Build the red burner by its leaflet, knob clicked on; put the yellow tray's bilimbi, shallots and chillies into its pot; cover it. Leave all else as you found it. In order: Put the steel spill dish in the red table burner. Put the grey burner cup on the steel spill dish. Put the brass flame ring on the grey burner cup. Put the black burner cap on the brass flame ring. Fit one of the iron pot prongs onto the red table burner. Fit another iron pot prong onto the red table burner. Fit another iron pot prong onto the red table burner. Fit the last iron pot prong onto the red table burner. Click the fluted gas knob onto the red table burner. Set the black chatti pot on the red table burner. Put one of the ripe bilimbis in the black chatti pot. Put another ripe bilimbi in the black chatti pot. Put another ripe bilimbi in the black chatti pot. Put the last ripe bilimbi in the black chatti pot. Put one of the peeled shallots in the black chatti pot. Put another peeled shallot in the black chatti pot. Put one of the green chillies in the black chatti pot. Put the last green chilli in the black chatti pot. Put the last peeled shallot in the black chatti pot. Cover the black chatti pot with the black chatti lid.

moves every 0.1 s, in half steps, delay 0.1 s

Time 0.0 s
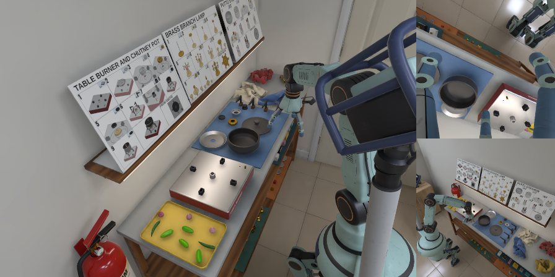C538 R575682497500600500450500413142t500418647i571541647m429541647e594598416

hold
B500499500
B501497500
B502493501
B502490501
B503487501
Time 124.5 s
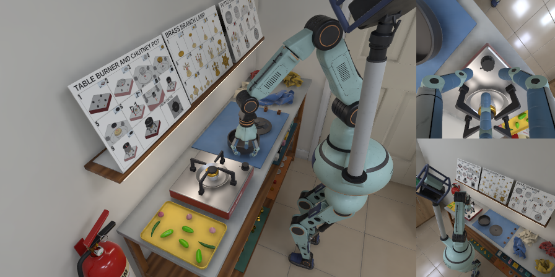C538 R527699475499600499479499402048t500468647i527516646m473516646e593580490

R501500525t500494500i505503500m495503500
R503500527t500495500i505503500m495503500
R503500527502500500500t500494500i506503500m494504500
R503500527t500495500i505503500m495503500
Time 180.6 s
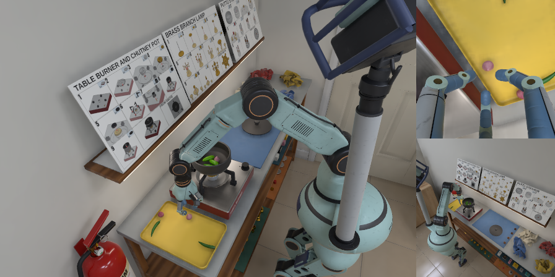C538 R464723421500600501400500492037t500474646i523513647m477513646e530604427

R496542489
R498552491
R498548498
R500538500500500502500
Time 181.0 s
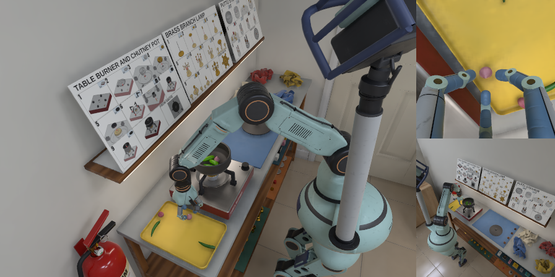C538 R463730419501600500400501492037t500474646i523513647m477513646e526609426

R500526500
hold
R500504500
hold
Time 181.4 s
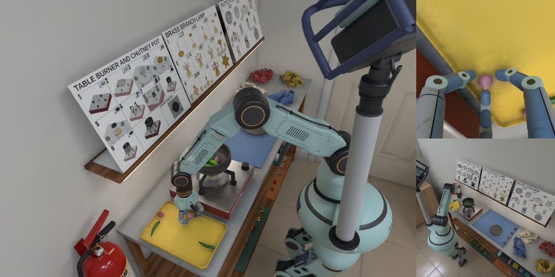C538 R463736419500600500400500492037t500474646i523513647m477513646e524612426

Rt500512500i490494500m510494500
hold
Rt500504500i497498500m503498500
Rt500503498i494496497m506497497
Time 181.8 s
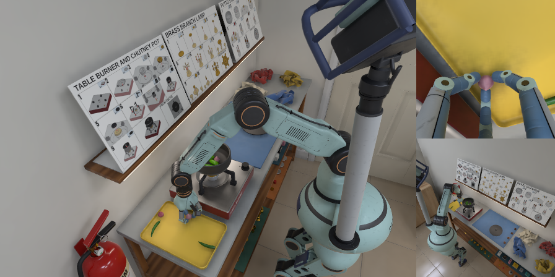C538 R463736419500600500400500492022t500482647i517510648m483510647e524612426

Rt500507496i489494494m510494494
Rt500510496i487493494m512493494
Rt500509496i488493494
hold
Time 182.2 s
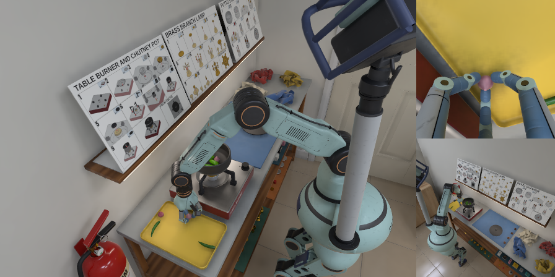C538 R463736419500600500400500492021t500482646i516509646m484509646e524612426

Rt500509496i488493494m512493494
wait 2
R500476500i487492493
R500450500
R500438500
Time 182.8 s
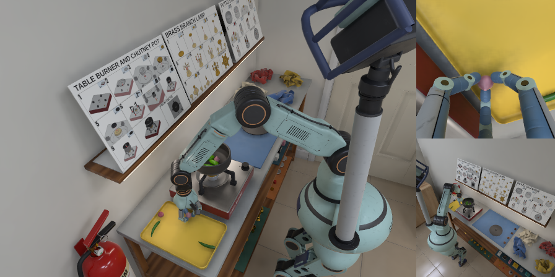C538 R463733419500600500400500492020t500482646i516509646m484509646e525611426

R502434500
R504428503
R505420507
R511416515
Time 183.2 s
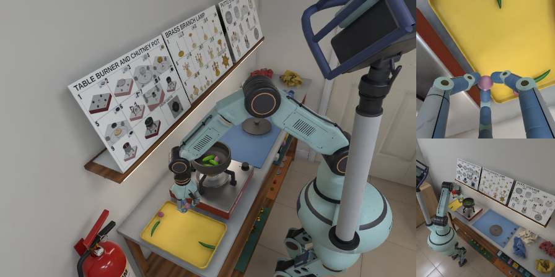C538 R464717420499600500400499492020t500482646i516509646m484509646e531602427

R518410522
R521406527
R523404529
R524404531
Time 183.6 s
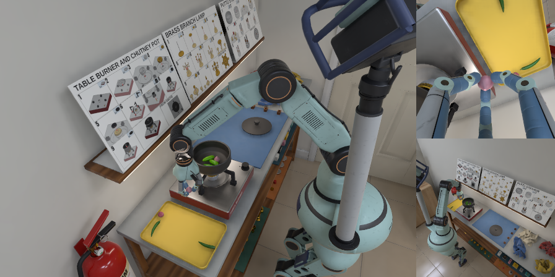C538 R467700424499600500400499492020t500482646i516509646m484509646e541592429

R530410535
R541434549
R552458564
R562478576500500498500
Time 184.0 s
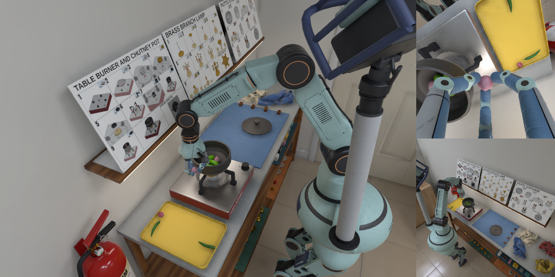C538 R474682432499600499400499492020t500482646i516509646m484509646e553583432

R566494579
R566504579
R561512572
R541538547
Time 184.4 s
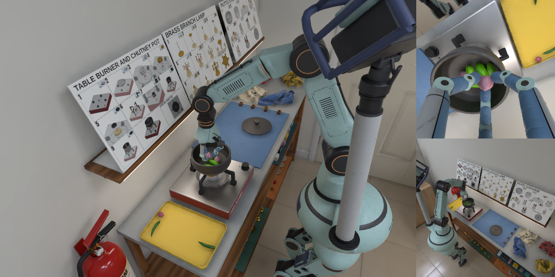C538 R490680452499600499400499492020t500482646i516509646m484509646e564577436

R516562520
R503562507
R500548500t500508497i491494496m509495496
R500524500t500503499i497498499m503498499
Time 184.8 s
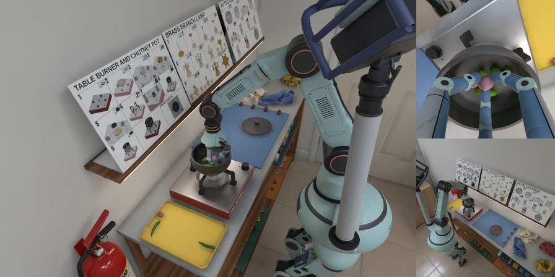C538 R493690456500600499400500492020t500482646i516509646m484509646e563579439

Rt500499500i501501500m499501500
Rt500497500i503502500m497502500
Rt500496500i503502500m497502500
hold
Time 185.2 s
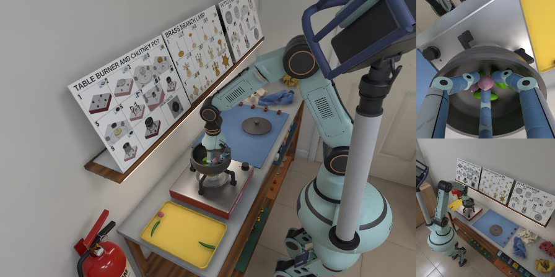C538 R493693456500600500400500492025t500480646i518510647m482510646e561579440

Rt500498500i502501500
Rt500498500m499501500
hold
hold
Rm499500500
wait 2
R500484500
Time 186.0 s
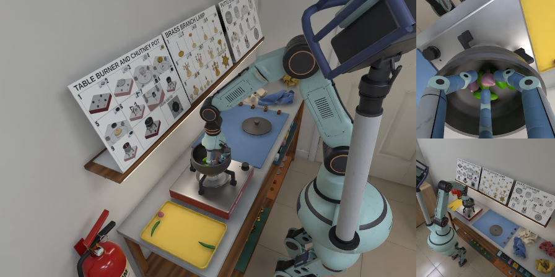C538 R493693456500600500400500492032t500476646i520512647m479512646e561579440

R500464500
R500450498
R500444500
R500454500
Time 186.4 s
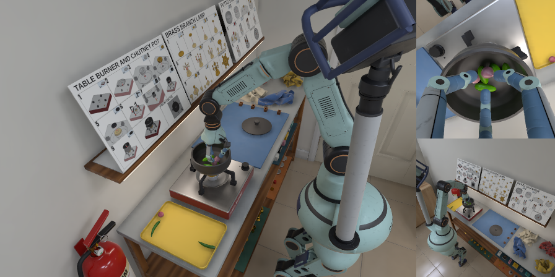C538 R493685456500600500400500492032t500476646i520512647m479512646e565578439

R500468500
R498484500
hold
R500500500
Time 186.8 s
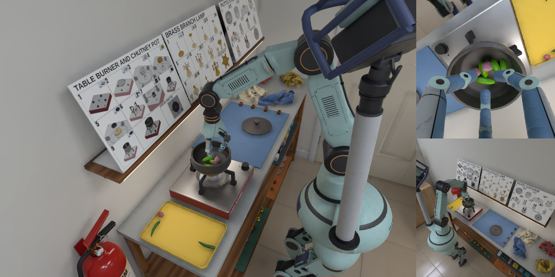C538 R493679456500600500400500492032t500476646i520512647m479512646e568576438

hold
Rt500499500i501501500m500501500
Rt500491503i508505503m493505503
Rt500473505i524514505m477514505
Rt500459504i539523503m460523503
Rt500455497i542524497m458524497
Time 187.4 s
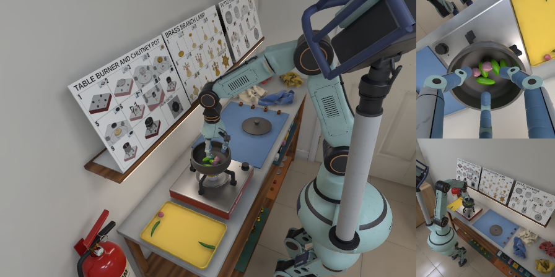C538 R493679456500600500400500492065t500459651i535520651m466520651e568576438

Rm470517495
Rt500481495
hold
hold
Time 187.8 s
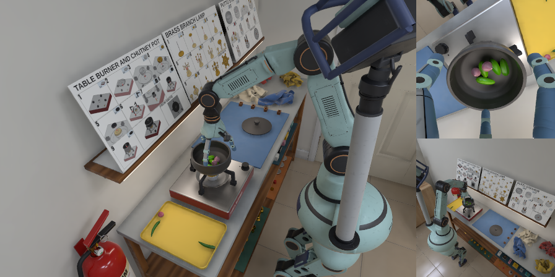C538 R493679456500600500400500492142t500419647i569540647m430541647e568576438

hold
R497488485500494500500t500503501i498499500m502498500
R493478472498490500500t500507501i496498500m504497500
R493482464496488499500t500506500
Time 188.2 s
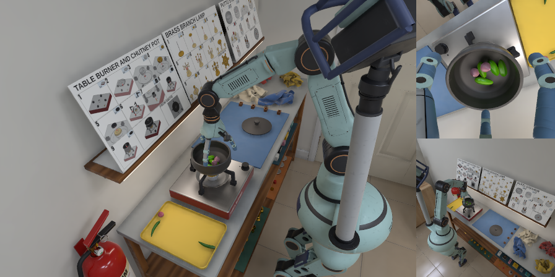C538 R493677454500600500401500489142t500418647i569540647m431540647e568576437

R494494462496486499500t500507499i497498499m503499499
R492500462496484499500t500503499i497498499m503499499
R492500462496484499500t500508500i496498500m508496500
R492500462496486499500t500502500i496497500m504498500
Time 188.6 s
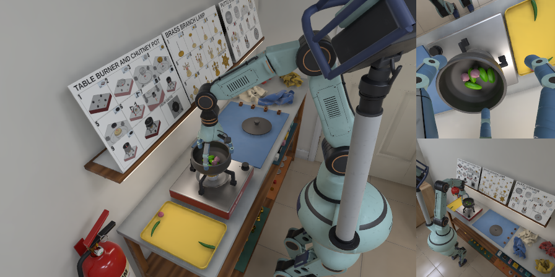C538 R491676446501600497402500478132t500426646i564537646m436537647e568576435

R492500460496486499500t500508500i495497500m504497500
R494500462496484499500t500507500m504498500
R494500462496484499500t500508500i491495500m509495500
R492500462496486499500t500506500i495498500m504498500
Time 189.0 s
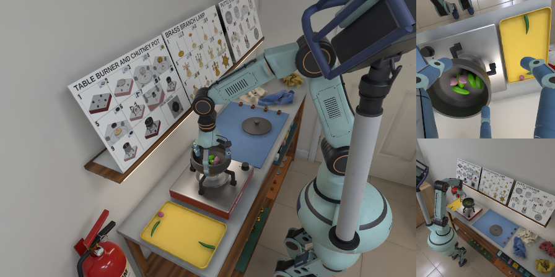C538 R490676437502600495406500467117t500435646i559534647m442534647e567576434

R492502460496486501500t500506500i491495500m508495500
R492502462496486501500t500506500i496497500m504498500
R492500462496486499500t500506500i496497500m508495500
R492500462496484499500t500506500i495497500m504498500
